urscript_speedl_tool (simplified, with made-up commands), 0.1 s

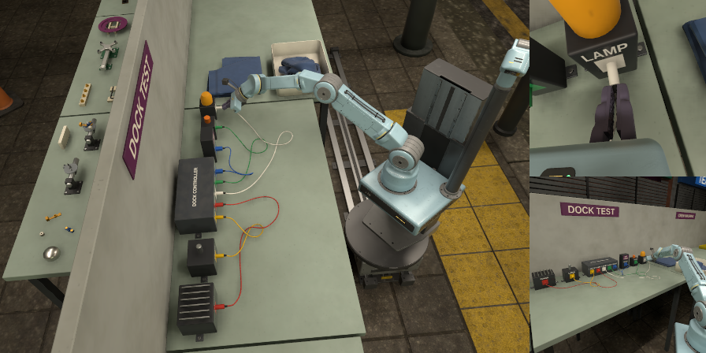R -240 1244 1446, -80 60 -1, 0 1 100, 5. Base. Camera 1297, -4 77 63, 100 5 0

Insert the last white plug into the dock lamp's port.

speedl(in_tool([0.000, 0.000, 0.000, 0.00, 0.00, 0.00]), a=5)
rq_move(167)
set_base([0.000, 0.000, 0.00])
